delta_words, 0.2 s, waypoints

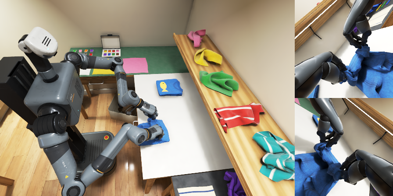R 96 825 387, 23 97 4, 78 -21 60, 0, tips 17 47 120, 25 59 125, 6 57 124, -13 51 121. L 70 828 516, 23 97 5, -94 21 25, 0, tips 16 -45 123, 25 -58 124, 6 -58 126, -13 -51 121. Base. Camera 1721, 4 77 64, 100 -5 0

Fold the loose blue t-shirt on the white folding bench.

R left 4 down 2 near 1 tipright 2t504524486i498477490m500489495r500500500 L left 4 down 2 near 2 tipright 2t507466479i498519491m500516492r500500500 B500500500
